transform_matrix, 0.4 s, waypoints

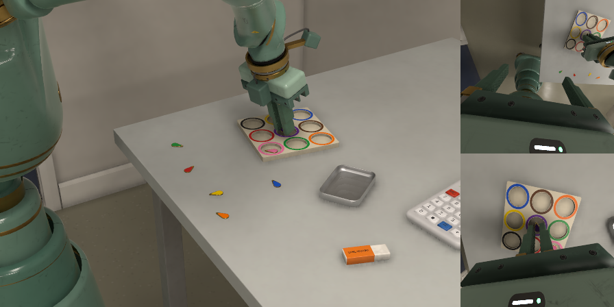R 510 -191 26, 25 11 -96, 42 -91 0, 11. L 412 -2 256, 0 0 -100, 0 -100 0, 110. Camera 91 -1241 654, 25 82 -52, 95 -31 -3
right matrix: 0.873 0.420 0.246 0.510 0.405 -0.907 0.113 -0.191 0.270 0.001 -0.963 0.026; gripper: 0.011
left matrix: 1.000 0.000 -0.001 0.412 0.000 -1.000 0.001 -0.002 -0.001 -0.001 -1.000 0.256; gripper: 0.110

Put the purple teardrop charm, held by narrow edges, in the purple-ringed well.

right matrix: 0.872 0.420 0.252 0.509 0.406 -0.907 0.107 -0.191 0.274 0.009 -0.962 0.025; gripper: 0.026
left matrix: 1.000 -0.001 0.000 0.412 -0.001 -1.000 0.000 -0.002 0.000 0.000 -1.000 0.256
